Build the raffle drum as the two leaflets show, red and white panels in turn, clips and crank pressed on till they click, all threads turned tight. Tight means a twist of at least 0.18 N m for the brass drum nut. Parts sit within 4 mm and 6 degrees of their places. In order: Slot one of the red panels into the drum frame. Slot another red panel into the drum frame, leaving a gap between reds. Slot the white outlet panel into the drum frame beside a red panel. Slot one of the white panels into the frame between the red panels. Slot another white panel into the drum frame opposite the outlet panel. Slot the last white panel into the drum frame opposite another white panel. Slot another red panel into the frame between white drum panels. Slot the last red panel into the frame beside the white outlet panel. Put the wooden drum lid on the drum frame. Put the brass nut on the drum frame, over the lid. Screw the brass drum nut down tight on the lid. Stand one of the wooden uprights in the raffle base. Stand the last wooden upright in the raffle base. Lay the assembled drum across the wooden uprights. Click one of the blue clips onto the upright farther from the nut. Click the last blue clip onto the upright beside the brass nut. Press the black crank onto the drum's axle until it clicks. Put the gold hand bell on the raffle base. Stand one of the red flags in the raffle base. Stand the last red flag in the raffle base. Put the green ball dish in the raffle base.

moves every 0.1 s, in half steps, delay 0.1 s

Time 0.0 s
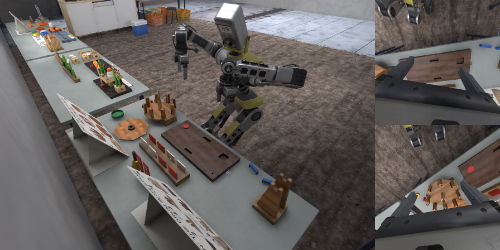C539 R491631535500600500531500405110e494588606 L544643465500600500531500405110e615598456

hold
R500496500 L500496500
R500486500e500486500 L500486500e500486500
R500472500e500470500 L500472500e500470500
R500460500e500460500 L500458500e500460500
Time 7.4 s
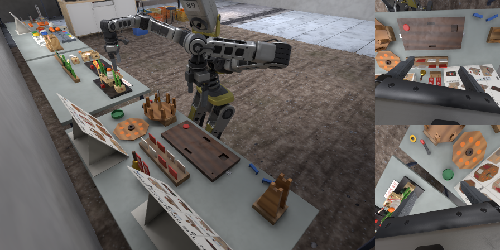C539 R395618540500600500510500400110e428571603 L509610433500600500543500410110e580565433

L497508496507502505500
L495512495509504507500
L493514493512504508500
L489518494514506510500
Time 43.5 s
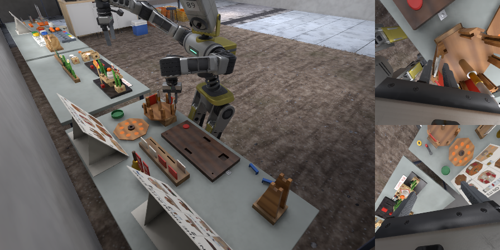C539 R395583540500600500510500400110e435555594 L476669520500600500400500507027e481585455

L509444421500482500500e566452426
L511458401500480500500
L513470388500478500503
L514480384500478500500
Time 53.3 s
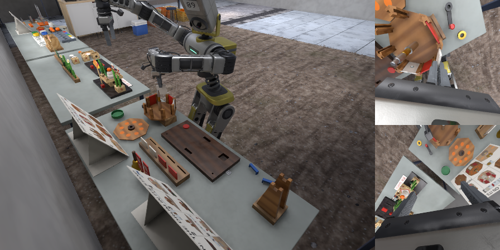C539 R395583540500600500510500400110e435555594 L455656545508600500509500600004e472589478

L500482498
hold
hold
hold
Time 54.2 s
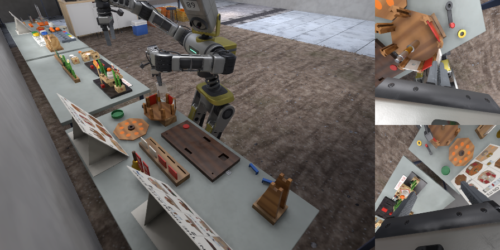C539 R395583540500600500510500400110e435555594 L455653545510599499509500600004e472588478

L494506503501500506500
L496508501
L498510500
L496508501
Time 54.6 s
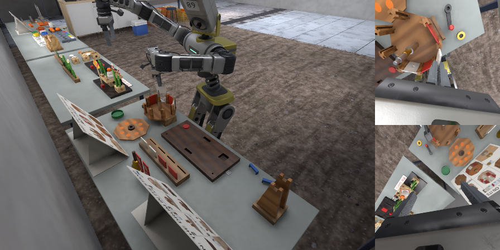C539 R395583540500600500510500400110e435555594 L454654546508600500509500600004e472588478

L496506501500500502500
L500504500501500506500
L506504499502500512500
L506506499500498514500
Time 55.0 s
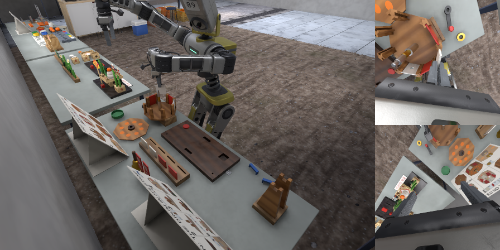C539 R395583540500600500510500400110e435555594 L454655546505600500509500600004e472589478

L506506499500498514500
L506506499502500510500
L506506499501500508500
hold
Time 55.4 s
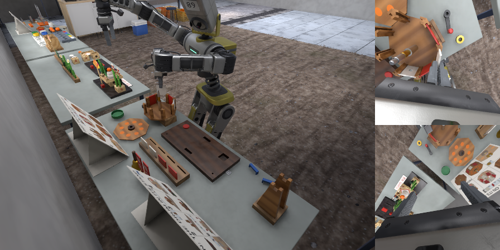C539 R395583540500600500510500400110e435555594 L455657545496600501509500600004e473587476

L502502500
L500502500
hold
hold
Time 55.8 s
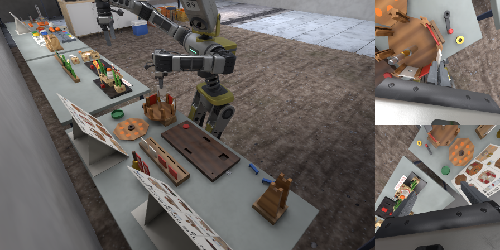C539 R395583540500600500510500400110e435555594 L455657545494600501508500600004e473587476

L500508500
L500520500
L500532500e498512502
L500538500e497512509
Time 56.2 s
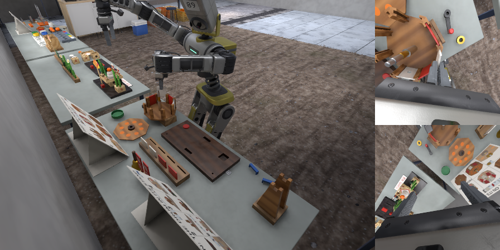C539 R395583540500600500510500400110e435555594 L455660545494600501509500600004e473589476

L500540502
L500540500
L500536500
L500530500
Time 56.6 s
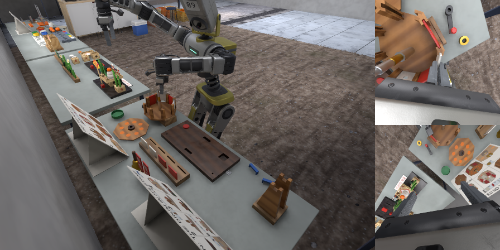C539 R395583540500600500510500400110e435555594 L455669545495600501508500600004e472592477

L500520500
L500512500
hold
hold
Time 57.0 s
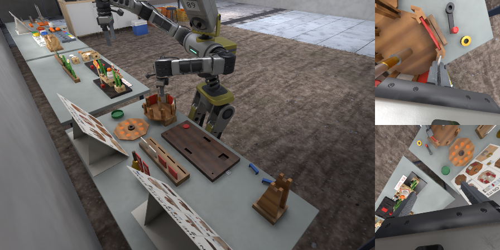C539 R395583540500600500510500400110e435555594 L455672545494600501508500600004e472595478

L500500500
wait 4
L500500500500500500522
hold
hold
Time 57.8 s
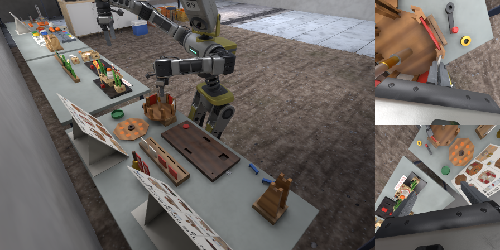C539 R395583540500600500510500400110e435555594 L455672545494600501509500600012e472595478

hold
L502492498500498500500
L505474495500494500500
L514454485502482500500
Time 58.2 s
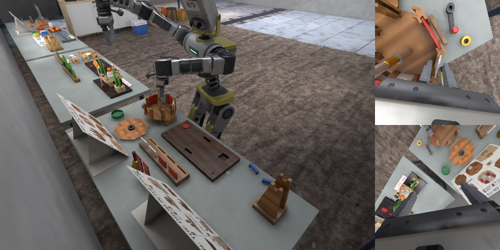C539 R395583540500600500510500400110e435555594 L456671545494600501507500600026e472594478

L527438471502466500500
L532434448502452500500
L531444424504442497500
L524458405504436497503e543466405
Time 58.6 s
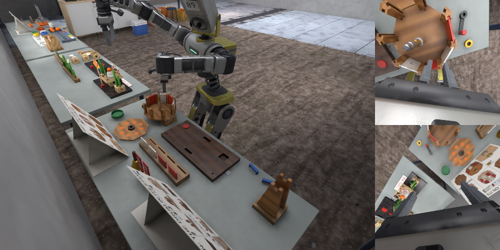C539 R395583540500600500510500400110e435555594 L461658537494600501480498598026e475587469

L516472394503434495500e552472404
L507486387501434496500
L498496385501434496500
L492502386502434498500
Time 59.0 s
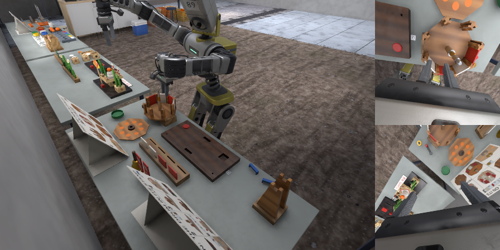C539 R395583540500600500510500400110e435555594 L464653514496600501436497576029e486582449

L489508386502434498500
L485512387502436498500
L481516388500436498500e568506448
L477520390500434498500e560506459
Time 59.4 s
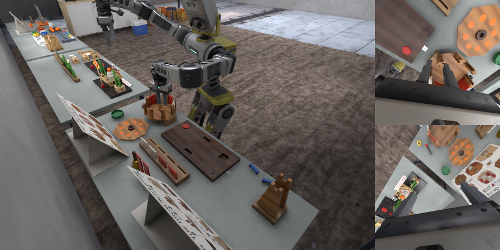C539 R395583540500600500510500400110e435555594 L462655489497600501407497537029e502584432

L471522391500434498500e551512467
L467526392500436498500e537516477
L464530397500436498500e524518486
L455534404500436498500e507518495
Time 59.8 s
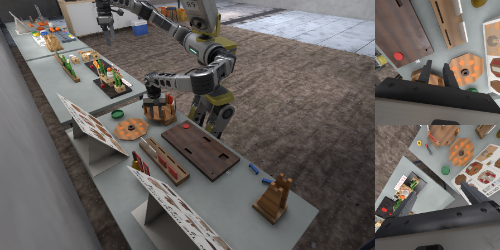C539 R395583540500600500510500400110e435555594 L456660466498600500401498488029e513587425

L446540412500436498500
L443542429500440500500
L447544452500450500500
L459538475500466500500
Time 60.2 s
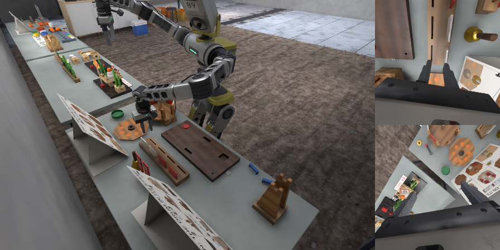C539 R395583540500600500510500400110e435555593 L445669448500600501416500445029e512592425

L474528490500484500500
L487518498498494500500
hold
hold
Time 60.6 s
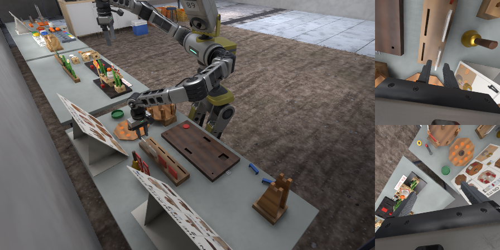C539 R395583540500600500510500400110e435555593 L441674446500600500424500435029e507596428

hold
hold
hold
L500518500
L500536500
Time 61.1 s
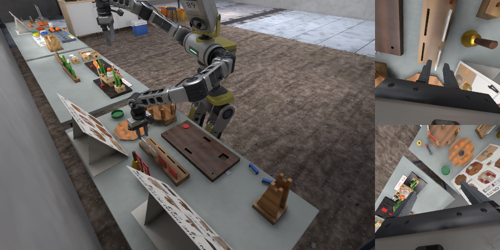C539 R395583540500600500510500400110e435555593 L441674446500600500424500435029e507596428

L500544502
L498538502500502500500e495514505
L498526500e495506505
L500512500
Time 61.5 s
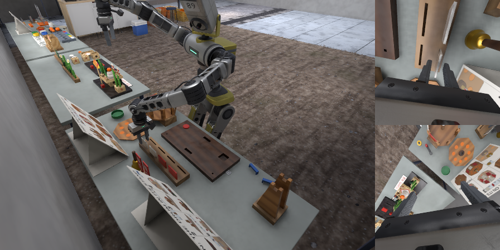C539 R395583540500600500510500400110e435555593 L441683446500600500423500436029e505600429

L500504500
hold
hold
L500500500500500502471
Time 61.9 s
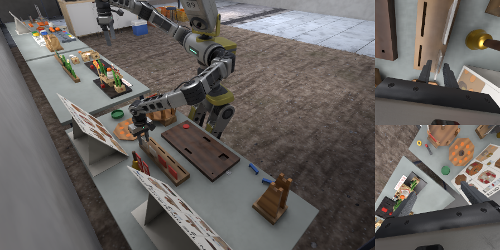C539 R395583540500600500510500400110e435555594 L441684446500600500423500436029e505600430

hold
hold
hold
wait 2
L500478500
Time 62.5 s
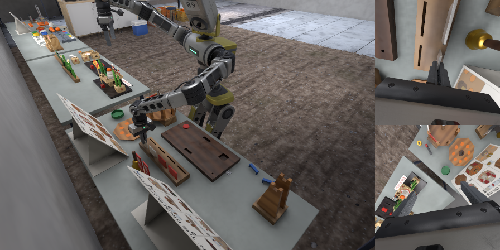C539 R395583540500600500510500400110e435555594 L440684446499600500423499436004e505600429

L500454502
L499428508
L499414516
L497404531e498450502
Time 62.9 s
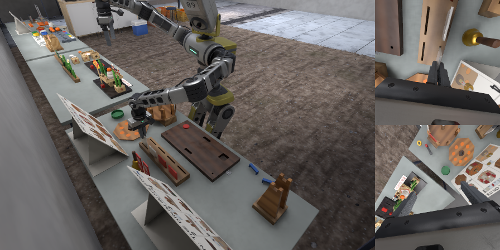C539 R395583540500600500510500400110e435555594 L440672447499600500423499436004e507596428

L496406545502502498500e490450510
L493412564502508498500e481456518
L492424581502512500500
L490438593502522500500
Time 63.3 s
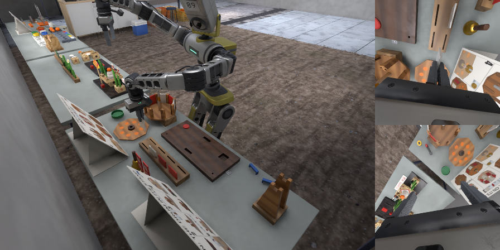C539 R395583540500600500510500400110e435555594 L439653458500600501421500439004e505586430

L489452601504530499500
L488464608506534501500e456482540
L489472612506536501500e457484544
L489482613506536501500e452492551
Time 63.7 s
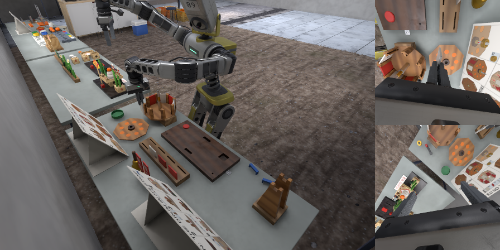C539 R395583540500600500510500400110e435555594 L436643480500600504409501458004e497581437

L487492614506536501500e449502557
L487500614506538501500e452504561
L489508612507538503500
L488520606507536503500
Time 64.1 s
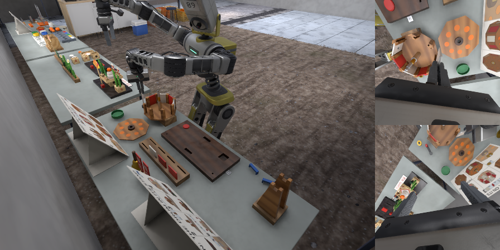C539 R395583540500600500510500400110e435555594 L434642505501600508401502485004e486580449

L490532595505532503500
L492540570505524503500
L495544543503518504500
L497534519
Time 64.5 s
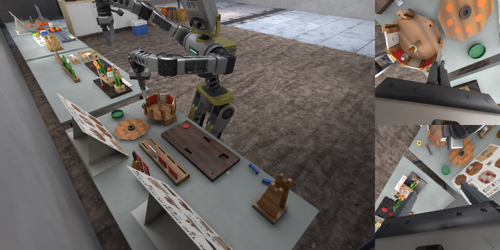C539 R395583540500600500510500400110e435555594 L431649523501599511400500506004e478586462

L501522504e497508505
L500510498502500500500e500496500
Le500496500
hold
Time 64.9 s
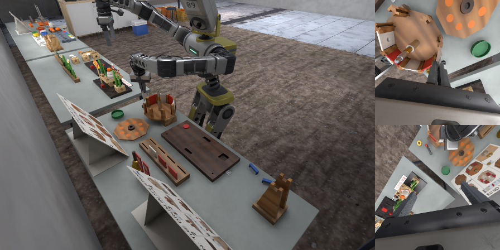C539 R395583540500600500510500400110e435555594 L431653524501599512400500509004e477588463

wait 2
L500502500
L500506498504500499500
L500508498506500499500
L500510498
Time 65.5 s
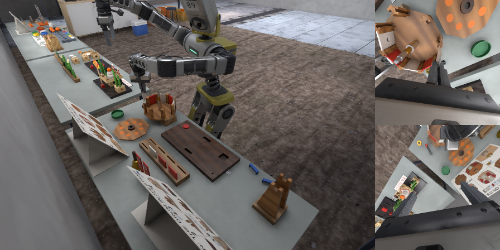C539 R395583540500600500510500400110e435555594 L431654524501599513400500509004e477588463

L500510500
L500508498
L499504496
L500504500494498501500
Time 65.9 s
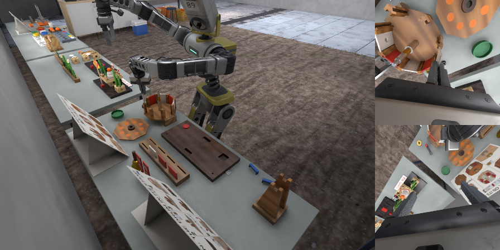C539 R395583540500600500510500400110e435555593 L431655524501599514400500509004e477590462

L501506504486498502500
L501506506484500503500
L501506506486500502500
L499506504490500502500
